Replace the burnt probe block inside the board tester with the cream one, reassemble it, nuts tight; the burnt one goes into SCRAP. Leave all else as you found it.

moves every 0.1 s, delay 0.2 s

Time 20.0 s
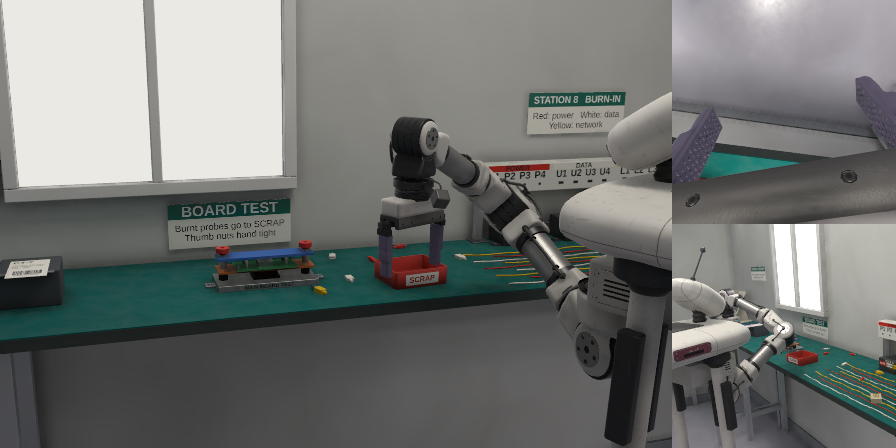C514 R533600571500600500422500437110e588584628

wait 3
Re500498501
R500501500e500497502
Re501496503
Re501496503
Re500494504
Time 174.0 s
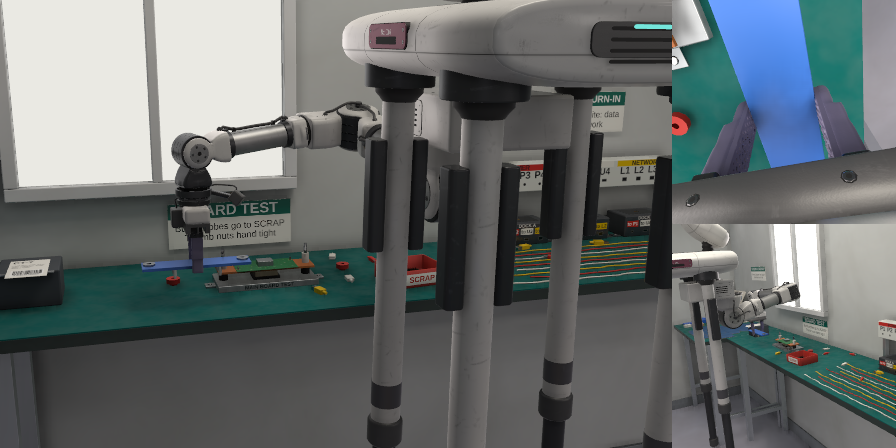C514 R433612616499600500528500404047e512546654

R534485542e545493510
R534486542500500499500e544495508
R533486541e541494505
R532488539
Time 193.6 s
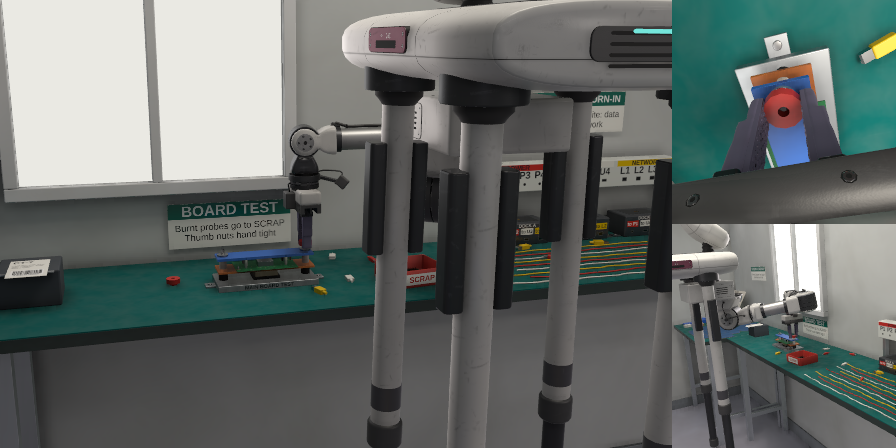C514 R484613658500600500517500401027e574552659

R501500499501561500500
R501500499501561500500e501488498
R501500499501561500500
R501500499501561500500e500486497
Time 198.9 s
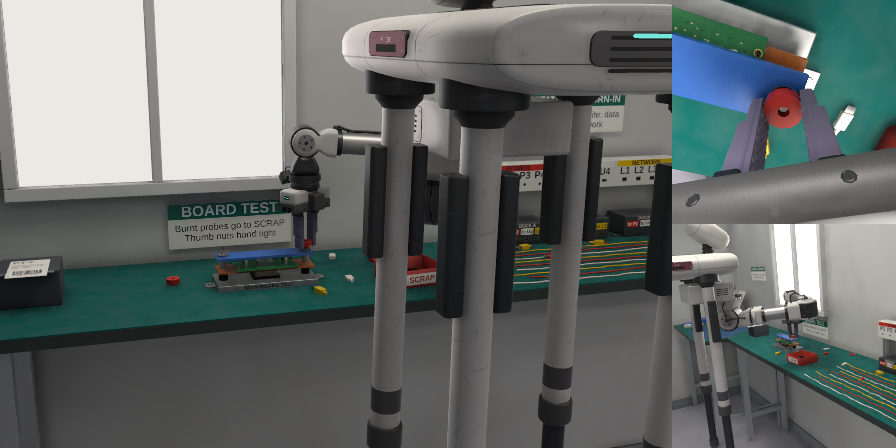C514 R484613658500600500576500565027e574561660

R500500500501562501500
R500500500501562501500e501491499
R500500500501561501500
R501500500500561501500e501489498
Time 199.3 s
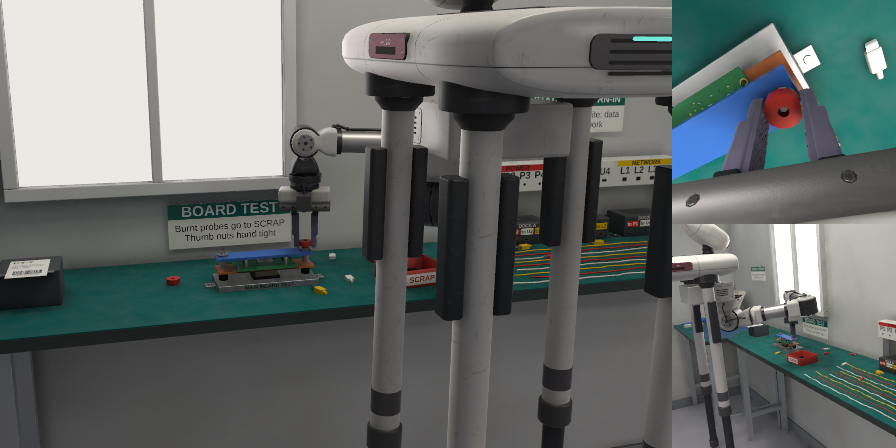C514 R484613658500600500599500487027e574557660

R501500500500561501500
R501500500501561501500
R501500500501561500500e502489498
R501500500501562500500
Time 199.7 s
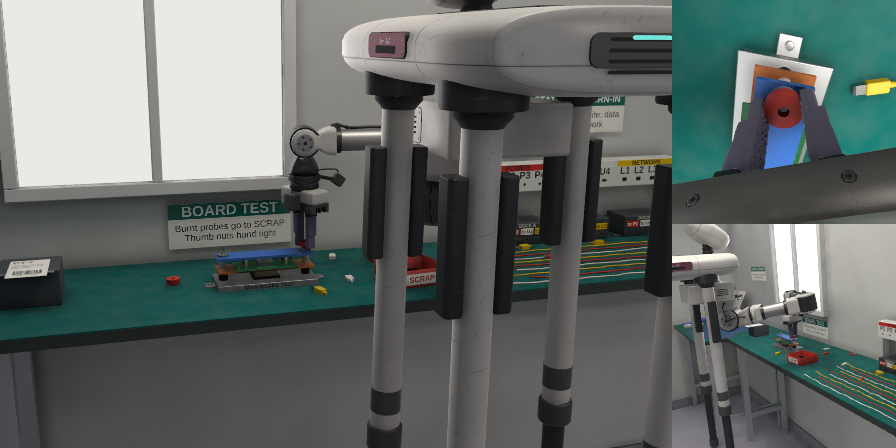C514 R484613658500600499556500417027e574554659

R501500500501562501500e501486497
R501500500501561501500
R501500499501561500500e500488498
R501500499501561500500
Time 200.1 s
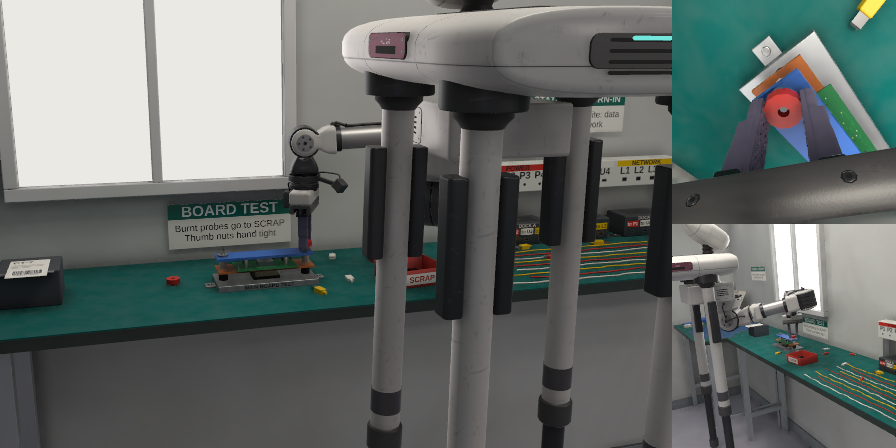C514 R484613658500600499475499403027e574550659

R501500499501561500500e499485497
R501499499501561500500
R501499499500562500500e499484496
R501499499500562501500
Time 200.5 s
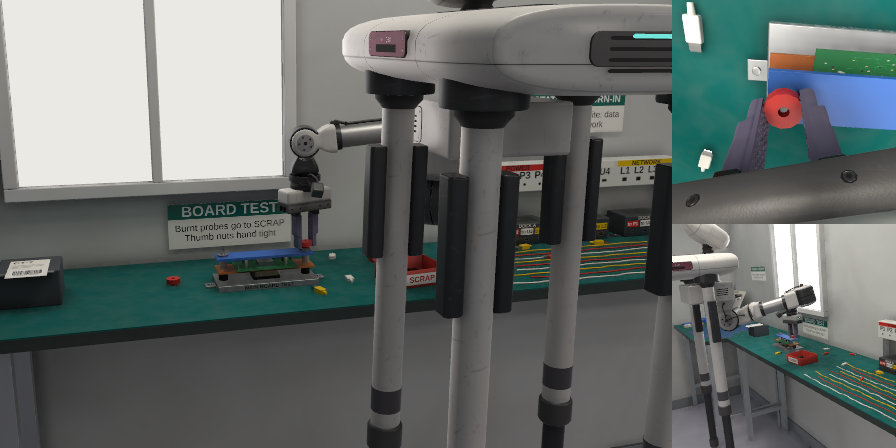C514 R484613658500600500411500454027e574546658

R500499499501561501500e498483495
R500499499501561501500e499496499
R500499499501561501500
R500499499500561501500
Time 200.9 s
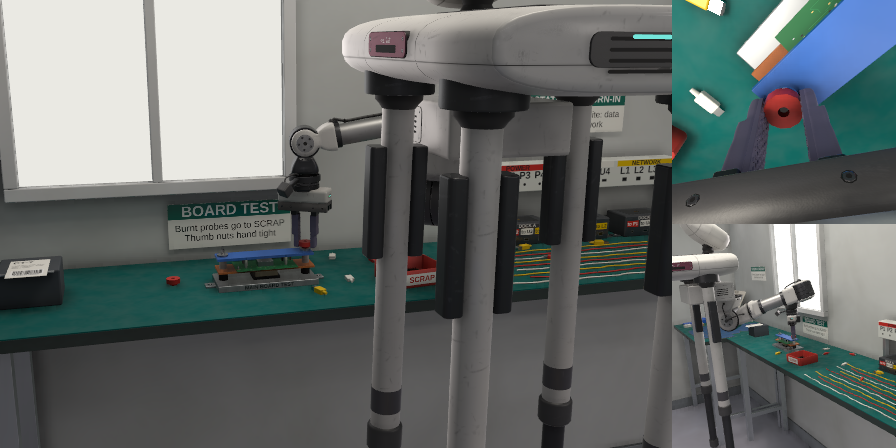C514 R484613658500600500407500537027e573540656

R500499499500557501511
R499499499501538501500
R499499499501516501500
hold
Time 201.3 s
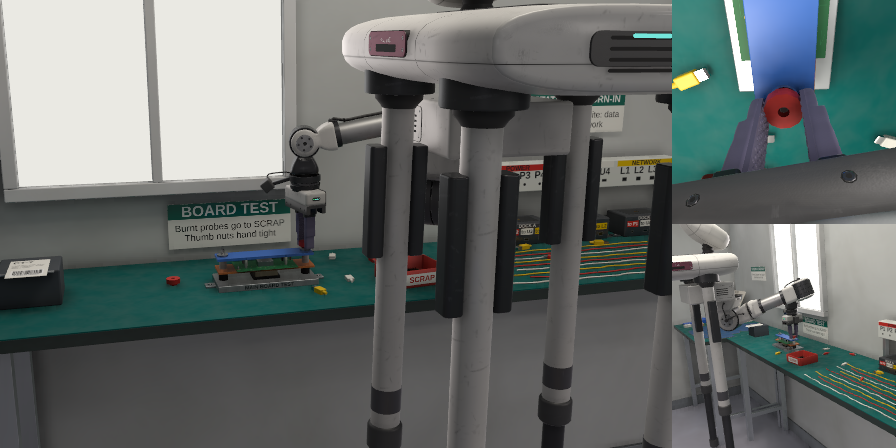C514 R484613658501600499462501592027e573539656

hold
R501500501500500500500
R500500500500496500500
R500500500500477500500e501504501
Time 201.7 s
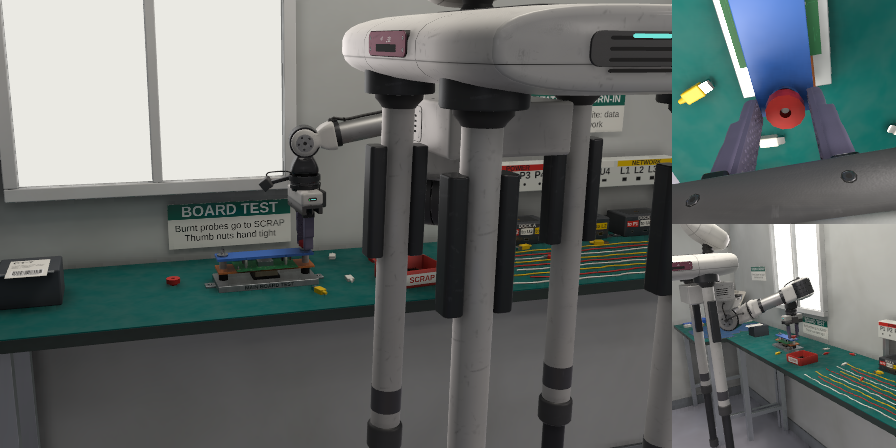C514 R484613658500600500467500595038e572538656

R500501500500455500500
R500501500500442499500e502515504
R500500500500439499500e502515504
R500500500500438499500
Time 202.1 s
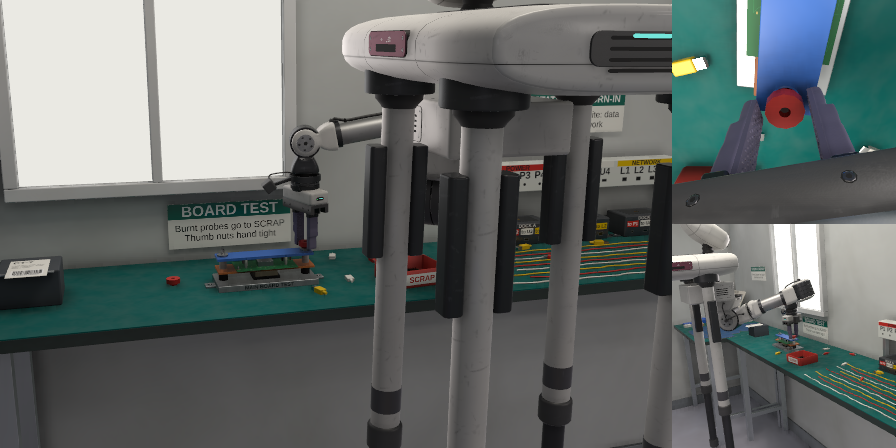C514 R484613658500600500433500574038e573540656

R500500500499439499500e502512503
R500500500499439499500
R500500500500439499500e501510502
R500500500500438500500
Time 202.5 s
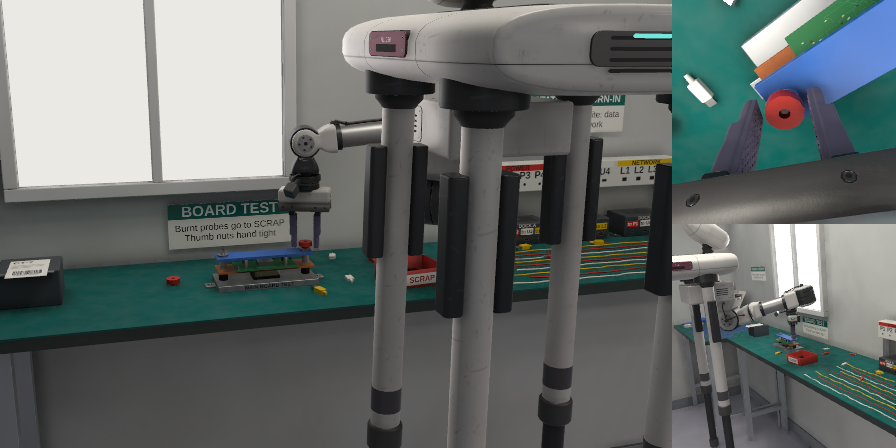C514 R484613658500600500400500499038e574546658

R500500500500439500500e500511502
R500500500500439499500
R500500500500439499500e501507501
R500500500500439499500
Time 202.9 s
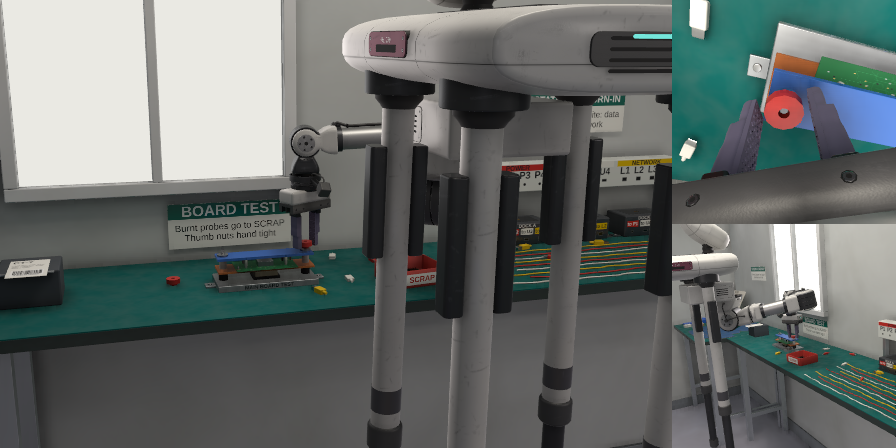C514 R484613658500600500434500425038e574551659

R500500500500439499500e501507501
R500500500500438499500
R500501500500438499500e501507501
R500501500499439499500
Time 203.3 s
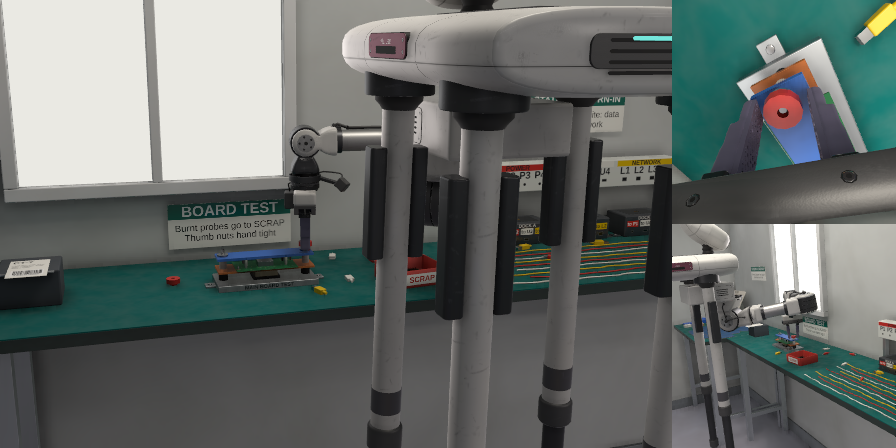C514 R484613658500600500502500400038e574554659

R500500500499439499500e501506501
R500499500500439500500
R500500500500439500500
R500501500500439500500e499509501
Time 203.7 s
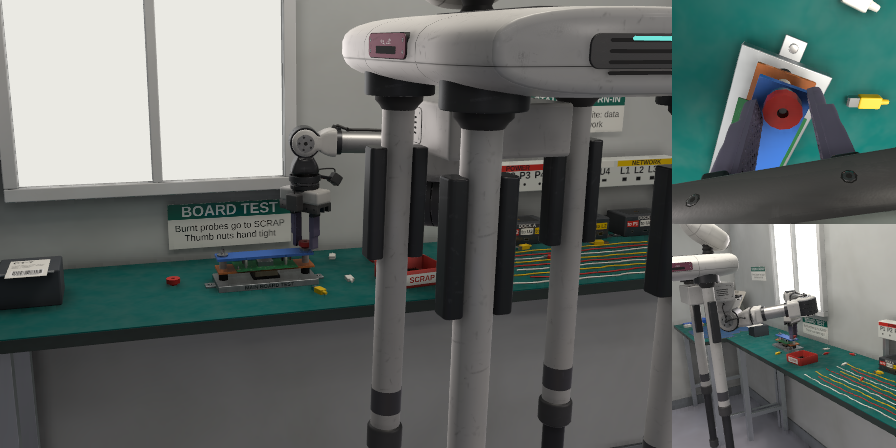C514 R484613658500600500583500444038e574557660

R500500500500439499500
R500500500500439499500e499502500
R500501500500438499500
R500500500499438500500e500505500
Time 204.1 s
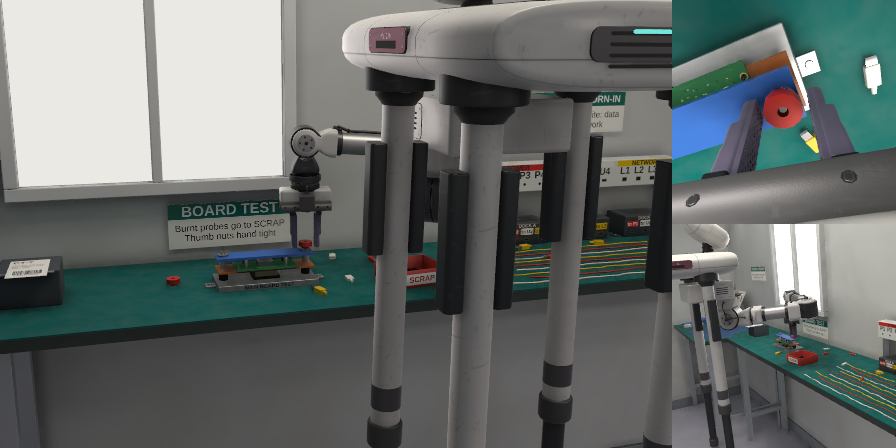C514 R484613658500600500597500525038e574561660

R500498500499443500462
R501500500500463500500
R500501500500484500500
hold
